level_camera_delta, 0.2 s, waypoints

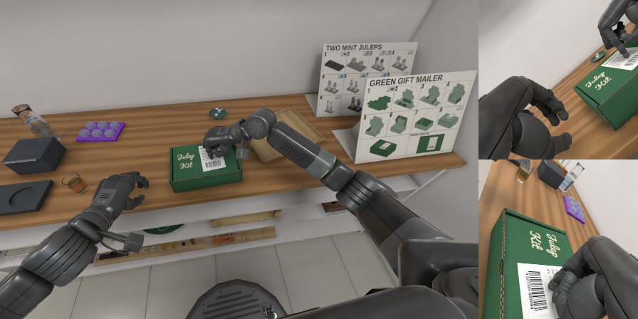R -86 502 434, -23 97 7, -93 -24 26, 0, tips 21 44 80, 18 49 125, 6 43 74, -10 40 66, -22 39 60. L -258 463 273, 2 86 50, -5 50 -86, 15, tips 15 -32 124, 23 -62 125, 6 -62 125, -10 -40 66, -21 -39 59. Base. Head -12 48. Camera 1384, 1 77 64, 100 -1 0

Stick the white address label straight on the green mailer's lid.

R503494486500501501500t500500501i500501500m500500501r500500500l500499501 L500500500500500500499t500500500r500499500l500500500 B500501500 E501500
